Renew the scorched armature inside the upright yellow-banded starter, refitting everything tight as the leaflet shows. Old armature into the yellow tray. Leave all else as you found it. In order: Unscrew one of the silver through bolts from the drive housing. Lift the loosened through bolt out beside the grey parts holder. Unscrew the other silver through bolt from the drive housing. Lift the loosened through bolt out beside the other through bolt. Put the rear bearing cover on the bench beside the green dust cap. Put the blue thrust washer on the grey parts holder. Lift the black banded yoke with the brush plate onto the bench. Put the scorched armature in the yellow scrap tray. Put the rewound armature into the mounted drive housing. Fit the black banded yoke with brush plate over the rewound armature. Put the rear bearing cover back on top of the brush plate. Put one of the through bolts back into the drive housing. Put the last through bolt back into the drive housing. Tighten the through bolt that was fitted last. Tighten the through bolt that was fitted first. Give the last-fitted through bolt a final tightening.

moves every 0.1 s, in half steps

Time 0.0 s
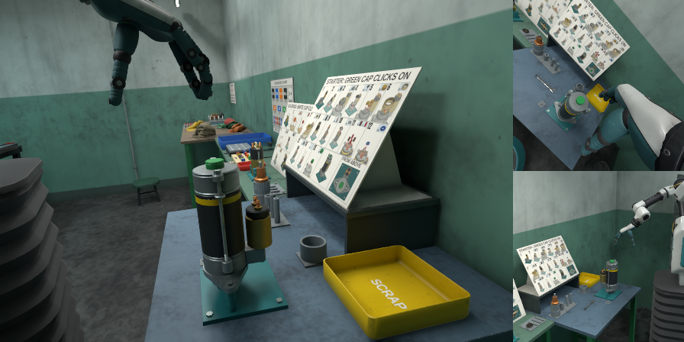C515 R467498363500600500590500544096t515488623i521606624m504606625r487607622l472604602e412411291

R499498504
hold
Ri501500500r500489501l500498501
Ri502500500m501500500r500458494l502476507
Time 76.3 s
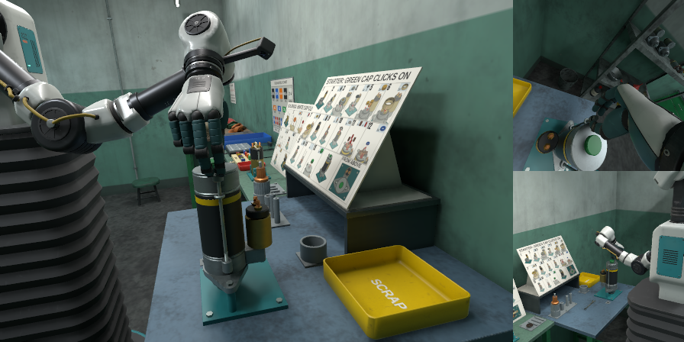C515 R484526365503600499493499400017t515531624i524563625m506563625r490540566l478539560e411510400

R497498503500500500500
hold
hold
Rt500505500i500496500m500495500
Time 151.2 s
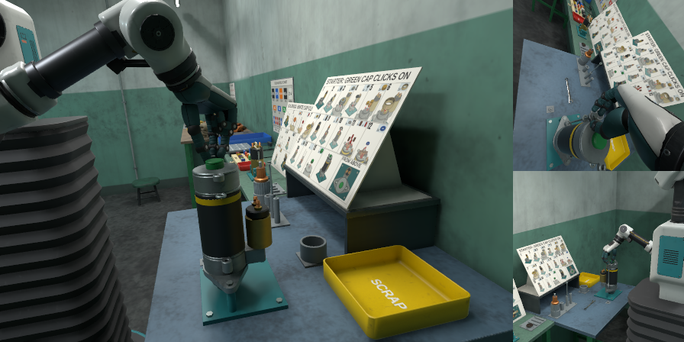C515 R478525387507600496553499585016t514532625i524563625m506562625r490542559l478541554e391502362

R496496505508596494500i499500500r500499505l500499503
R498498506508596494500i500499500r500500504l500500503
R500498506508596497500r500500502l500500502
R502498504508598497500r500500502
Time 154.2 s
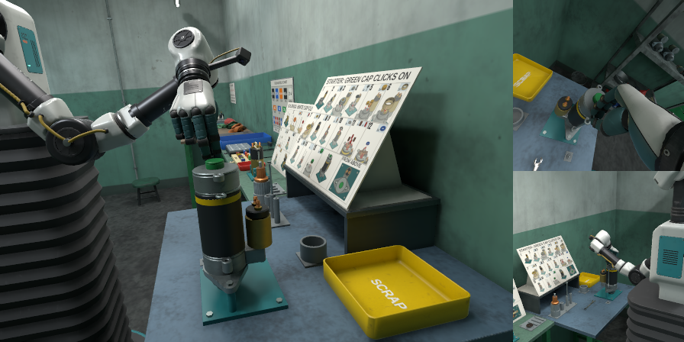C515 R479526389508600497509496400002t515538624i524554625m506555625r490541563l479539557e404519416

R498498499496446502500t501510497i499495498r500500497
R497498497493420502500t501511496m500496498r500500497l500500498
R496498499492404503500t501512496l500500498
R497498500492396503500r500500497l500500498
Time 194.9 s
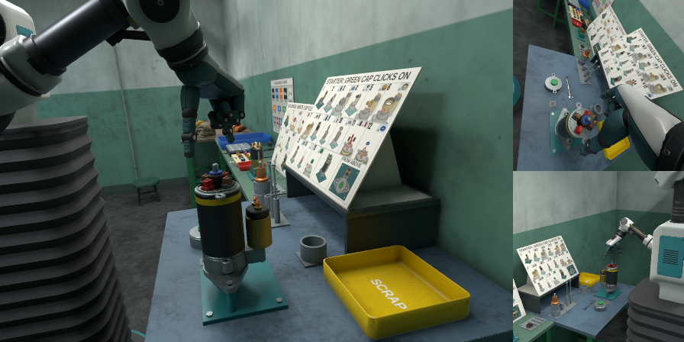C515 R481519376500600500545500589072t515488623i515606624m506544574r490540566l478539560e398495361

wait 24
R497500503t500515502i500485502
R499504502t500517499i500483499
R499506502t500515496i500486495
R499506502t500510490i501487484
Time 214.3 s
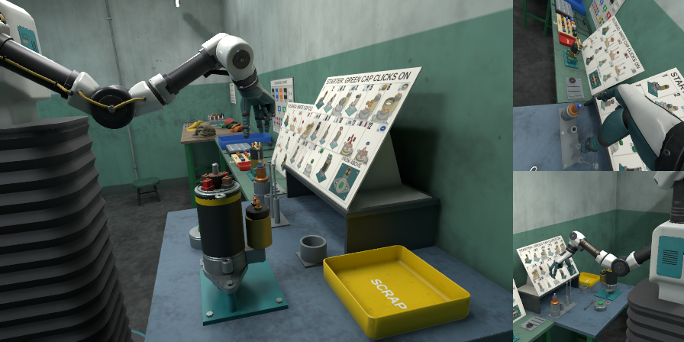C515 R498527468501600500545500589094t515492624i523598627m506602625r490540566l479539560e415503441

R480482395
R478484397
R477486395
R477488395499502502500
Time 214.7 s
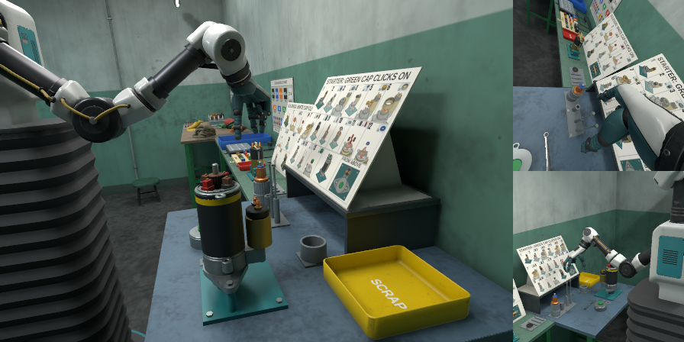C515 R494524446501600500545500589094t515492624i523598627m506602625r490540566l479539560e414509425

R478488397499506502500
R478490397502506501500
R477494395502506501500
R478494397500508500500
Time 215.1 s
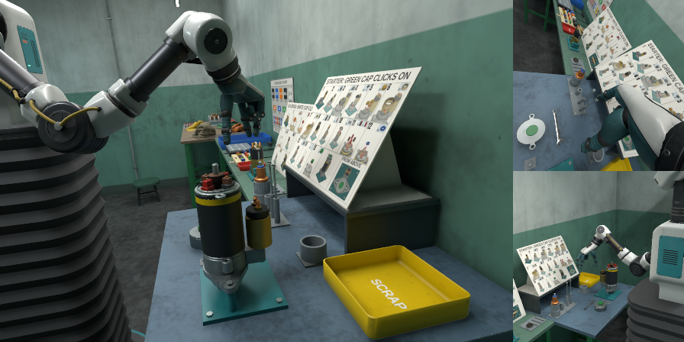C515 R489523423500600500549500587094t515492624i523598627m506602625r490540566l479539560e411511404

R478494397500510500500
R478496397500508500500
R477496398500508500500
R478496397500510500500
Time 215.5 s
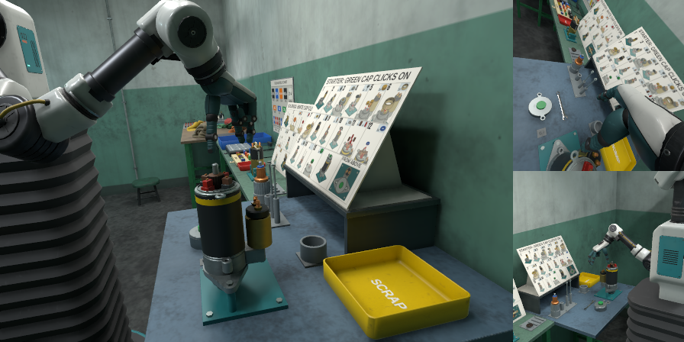C515 R486523404500600500554500584094t515492624i523598627m506602625r490540566l479539560e403509381

R478496397500510500500
R478498399500508500500
R479500402500508500500
R483516427500506500500
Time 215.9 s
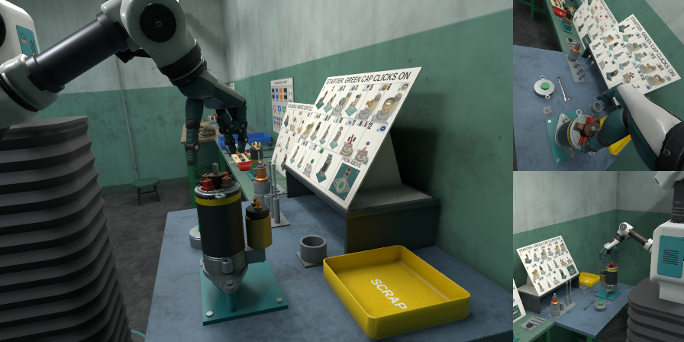C515 R481524380500600500560500580094t515492624i523598627m506602625r490540566l479539560e394500362

R490536457500504500500
R495548485
R498550496
R500546503
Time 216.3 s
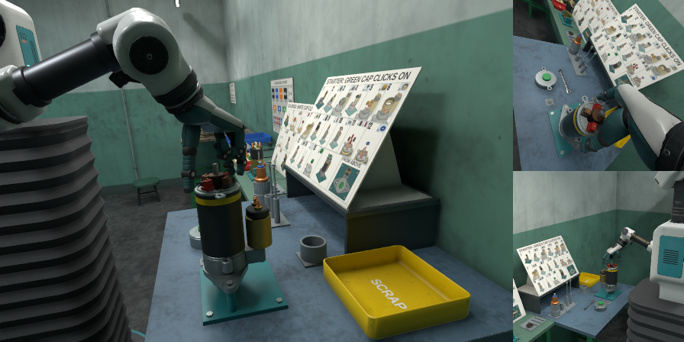C515 R481534376500600500561500580094t515492624i523598627m506602625r490540566l479539560e390500359

R497544503
R497526503
hold
R499498502
hold
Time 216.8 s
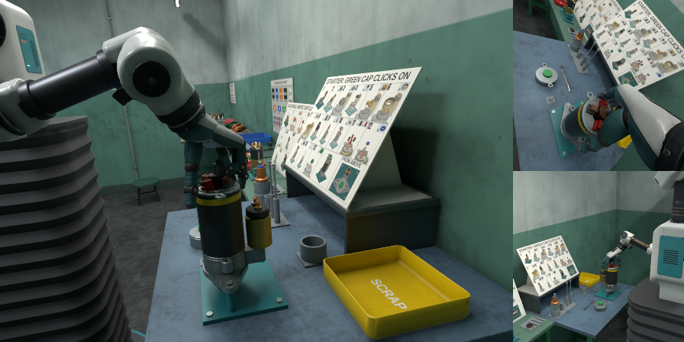C515 R481539376500600500561500580094t515492624i523599626m506602625r490540566l479539560e390503361

Ri501505498
Ri501506498
Rt500507500m500495500
hold
Rt499506500i500503499m500495500
Rt499506500i500503499m500495500
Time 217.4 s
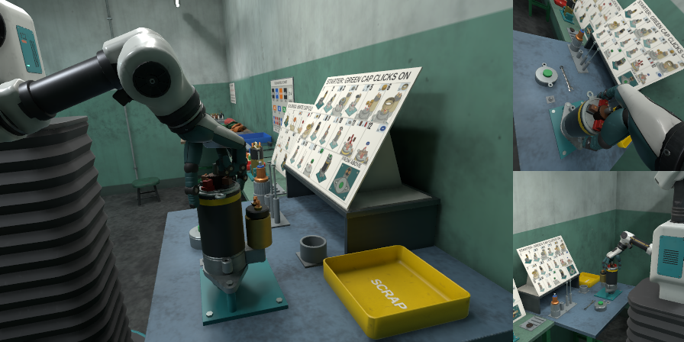C515 R481539376500600500561500580086t516498624i524601626m506598625r490540566l479539560e390503361

Rt500507500m500495500
Rt500507500m500495500
Rt500506500m500495500
Rt500506500m500501500
Rt500512500i500497501m500495500l500500499
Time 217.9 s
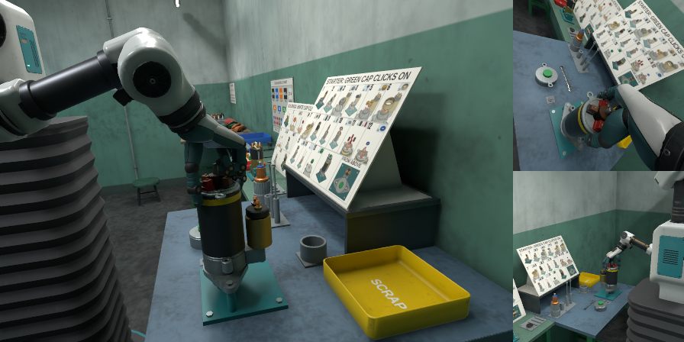C515 R481539376500600500561500580077t515506624i524602626m506593625r490540566l479539560e390503361

Rt501527498i499489503m500486499r500500497l500500497
Rt503540492i499481503m500478497
Rt503540491m500477496r500500497l501500497
Rt503540490i499486501m500475496r500500497l501501498
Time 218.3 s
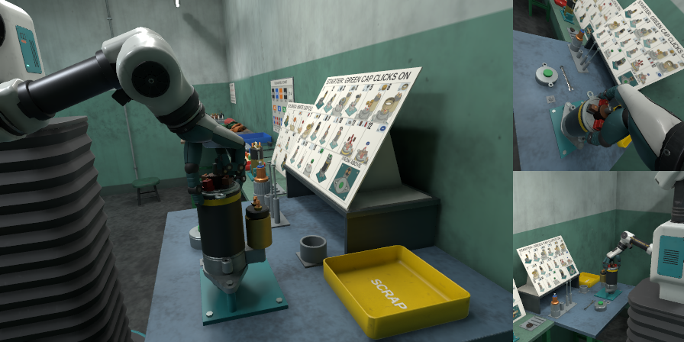C515 R480539376500600500561500580070t515509625i523595627m506593625r491540563l479539557e390503361

Rl501501498
Rr500500497l500500498
Rl500500498
R499496504r499500497l500500498
R499494504
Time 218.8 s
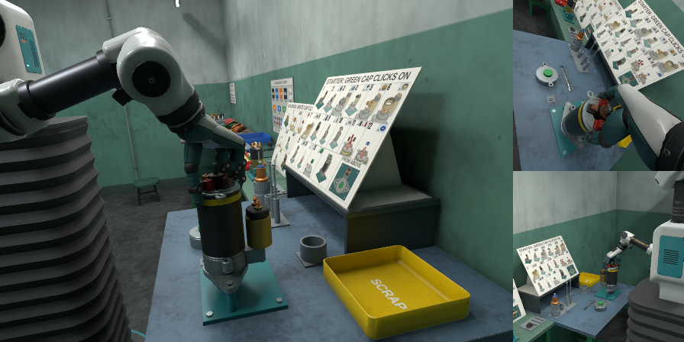C515 R480539376500600500560500580069t516510624i524594627m506593625r490540558l479540553e390503361

R499486504t502540490r500501498l500501498
R499476504
R499462504
R499448502i499487502r499502499l500501499
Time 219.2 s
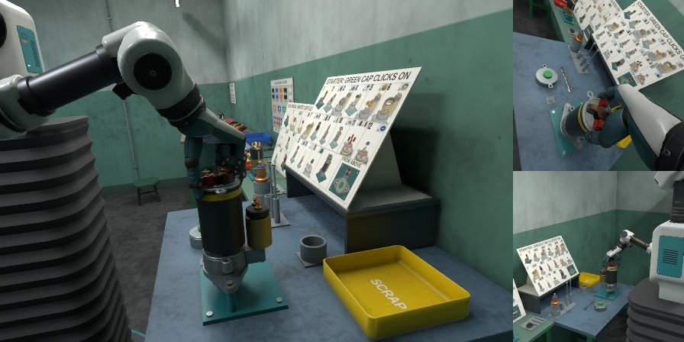C515 R481536376500600500560500580069t516510624i524594627m506593625r491541557l479541551e390502361

R497432503
R496424502
R497414503
R499408502
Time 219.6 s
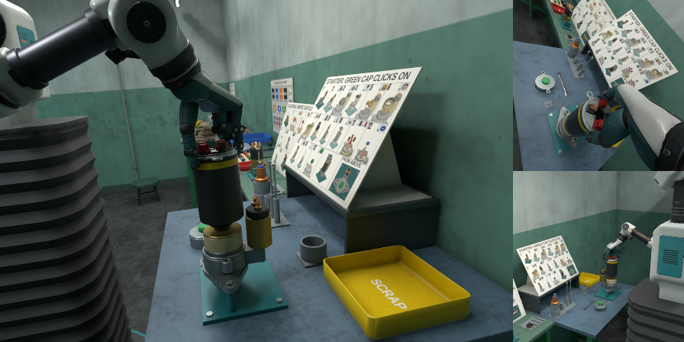C515 R481522376500600500561500580069t516510624i524595627m506594625r490542556l478542551e391497358

R497400503
R496398502
R496398502
R494408489
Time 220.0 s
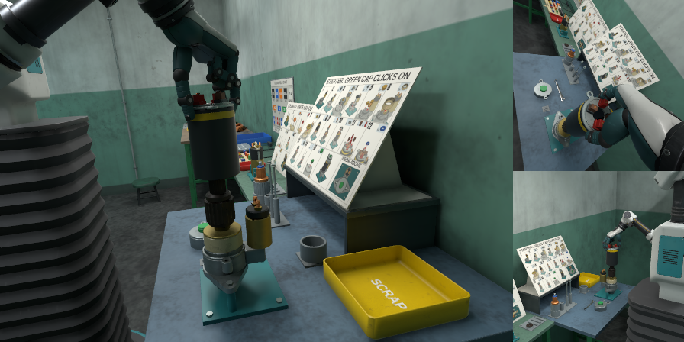C515 R481503376500600500561500580069t516510624i524595627m506594625r490542556l478542551e396490356

R484440457
R476472424
R470496403500502500500
R470516403500504500500
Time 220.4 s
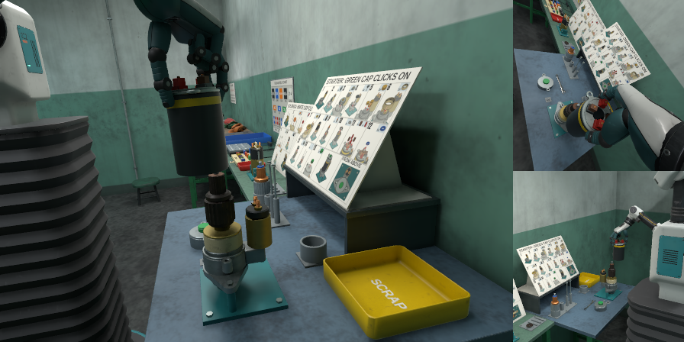C515 R477500359500600500561500579069t516510624i524595627m506594625r490542556l478542551e391480348

R473540418500510500500
R477562435500514500500
R482578453500516500500
R486586464498516499500
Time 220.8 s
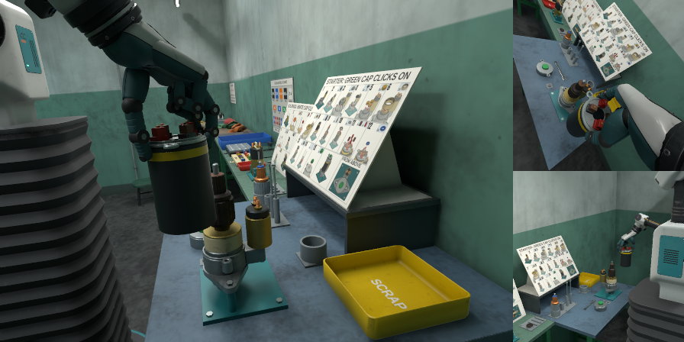C515 R473516346500600501569500573069t516510624i524595627m506594625r490542556l478542551e381474342

R486590467498518499500
R486590464498518499500
R486588467500518500500
R488584474500516500500
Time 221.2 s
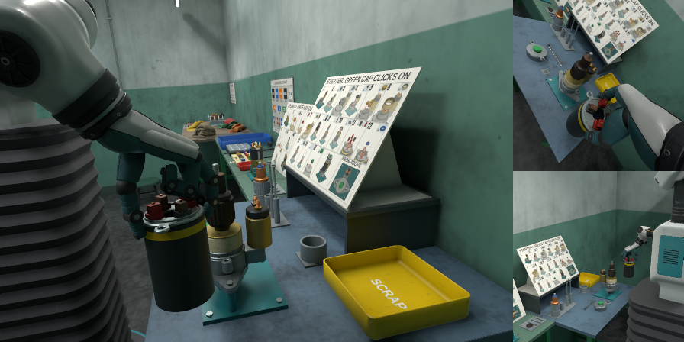C515 R471538338499600500577500563069t516510624i524595627m506594625r490542556l478542551e377479342

R492578482498512499500
R492572491498506499500
R494564498
R496556502
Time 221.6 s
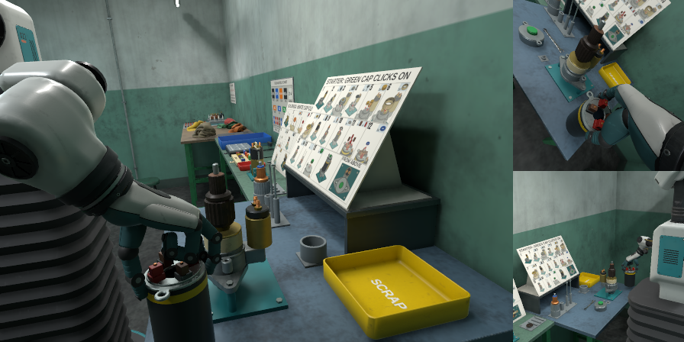C515 R470555336499600500580500560069t516510624i524595627m506594625r490542556l478542551e378490347

R497538503
R499522504
R497510503
R496500505
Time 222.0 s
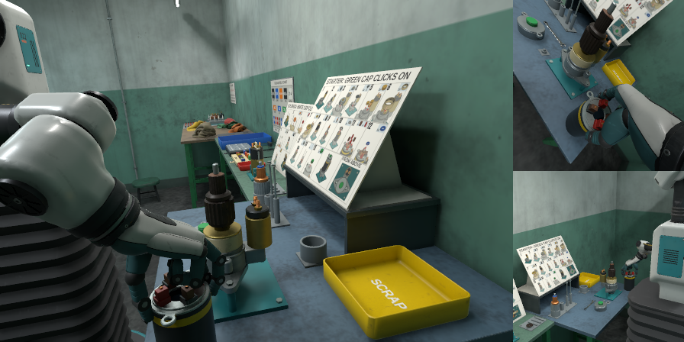C515 R470561336500600500580500560069t515510624i524595627m506594625r490542556l478542551e381496351

R495496503
R495496503500502500500
hold
R495494503500500500500
hold
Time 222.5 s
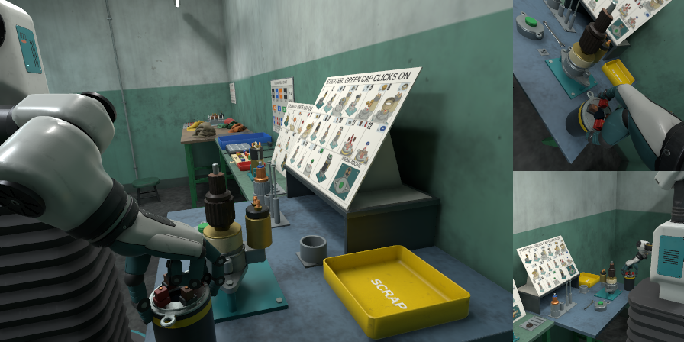C515 R470562336500600500580500560069t515510624i524595627m506594625r490542556l478542551e381496351

hold
hold
R497488503
hold
R497490503
hold
R496488505500500500500i498487501r500501500
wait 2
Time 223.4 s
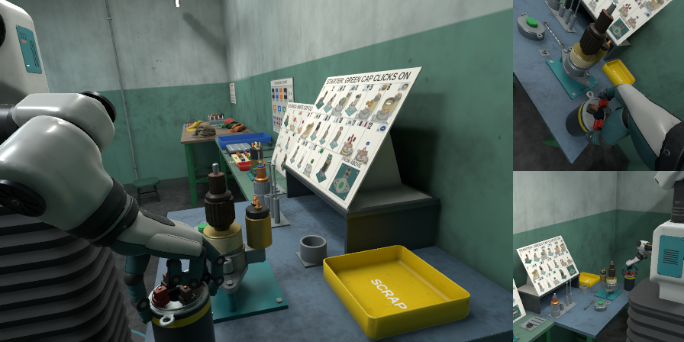C515 R470562336499600501580500560069t515510624i524594627m506594625r490543556l478542551e381496351

hold
hold
R497496503t501524497i499493501m500484499
R499498502t500504500i500499500m500497500
R496500502498500499500t500498500i500502500m500502500
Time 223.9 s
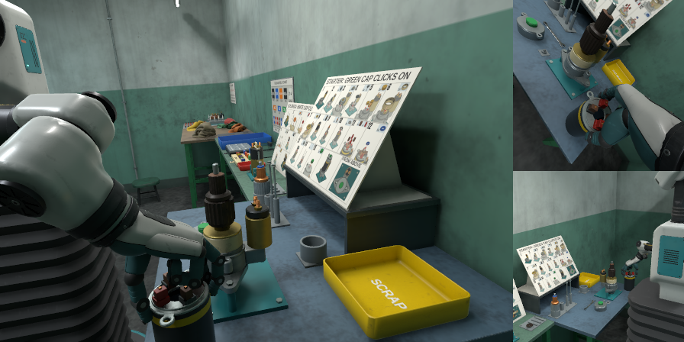C515 R470562336500600500580500560072t515508625i524595627m506594625r490543556l478542551e381496351

Rt500497500i500503500m500504500
Rt500491499i500504499m500508500r500499501l500499501
Rt500480498i500506498m500511500r500500503
Rt500486500i500507498m500506500r500499504l501498505
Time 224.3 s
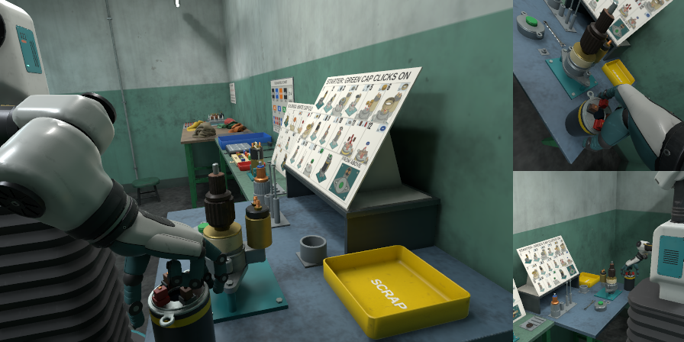C515 R470562336500600500580500560088t515498624i524600626m506603626r490542557l478541551e381496351

Rt500494500i499508497m500499500l501499504
Rt500502501i499507498m500495500r500498506l501498504
Ri500503499l501498503
R499494504i501501500r500499504
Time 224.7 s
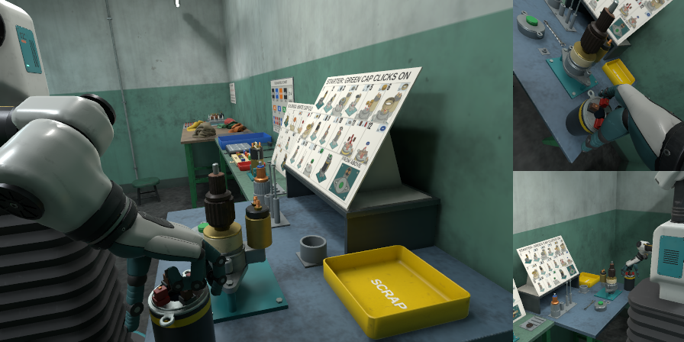C515 R470562336500600500580500560096t515493624i523607624m506601626r490540564l479538557e381496351

Rt500501500r500500502l500500502
R499486502i500496501
R499464502i500494501r500500501
R499440504l500501501
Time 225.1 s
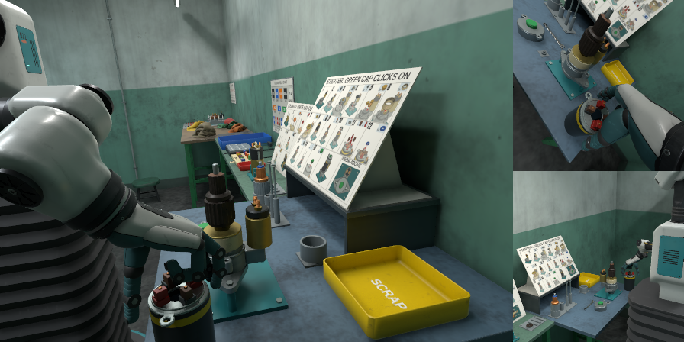C515 R470559336500600500580500560093t515494625i524602625m506601626r490540566l479538559e380494350

R499418510
R500408518
R505402534
R510406546500504500500
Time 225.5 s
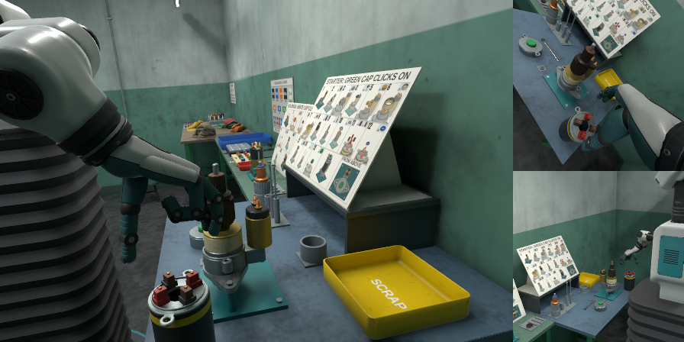C515 R471539340500600500580500560092t515494624i524600625m506601626r490540566l479539560e376482343

R514412557500514500500
R515426563502524501500
R513444561502530501500
R511464554500534500500
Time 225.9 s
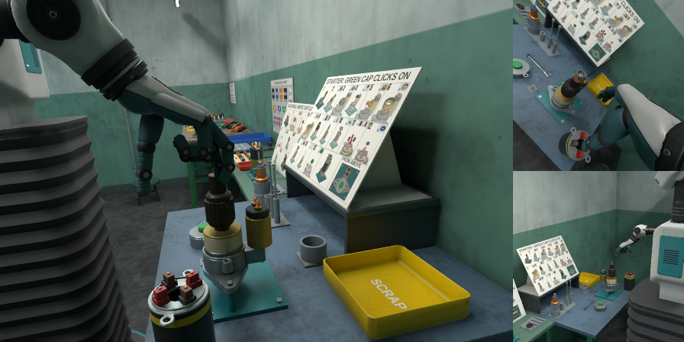C515 R474526351500600499588501547092t515494624i524600625m506601626r490540566l479539560e374469338

R509476550500538500500
R510482546501538498500
R509486542501538498500
R510488540501538498500
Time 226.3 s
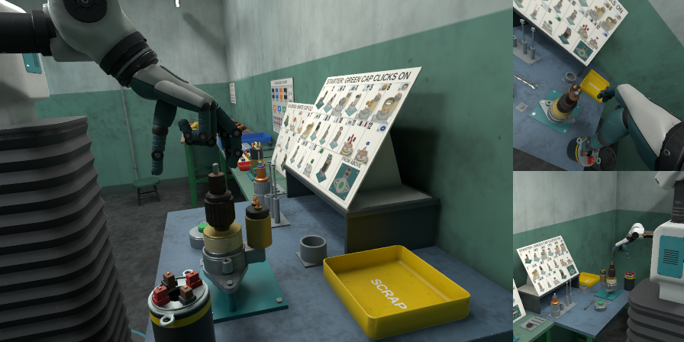C515 R477522361500600500598500518092t515494624i524600625m506601626r490540566l479539560e374473339

R510488540500538500500
R510488540500536500500
R510488543500536500500
R510488540499536502500
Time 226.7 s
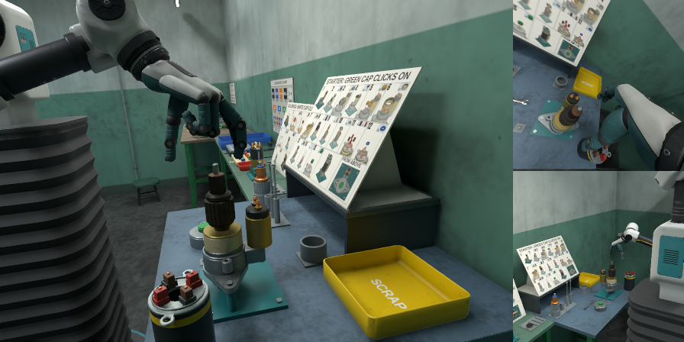C515 R479520370500600501600500491092t515494624i524600625m506601626r490540566l479539560e379497351

R509488539499536502500
R508490536497532500500
R505492528497524500500
R503496518499516502500
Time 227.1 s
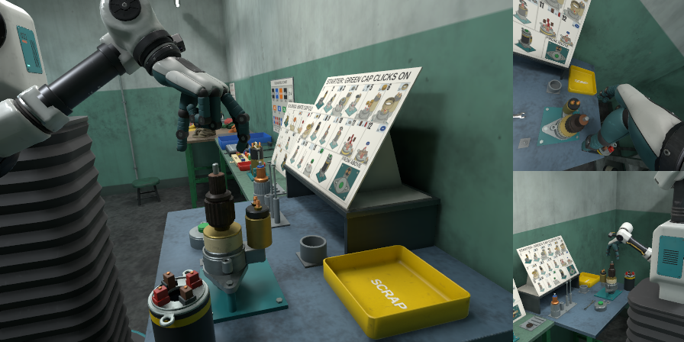C515 R481519376500600500595500470092t515494624i524600625m506601626r490540566l479539560e389511370

R501496508
hold
hold
hold
